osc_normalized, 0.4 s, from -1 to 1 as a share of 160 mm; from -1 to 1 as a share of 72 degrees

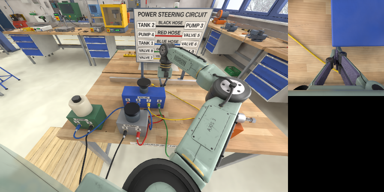R 752 106 71, -22 -7 -97, -31 95 1, 0. Base. Head 22 44. Camera 234 32 499, 67 27 -70, 38 -93 0

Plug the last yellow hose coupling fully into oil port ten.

[0.000, 0.000, 0.000, 0.000, 0.000, 0.000, 1.00, 0.000, 0.000, 0.000, 0.000, 0.000]
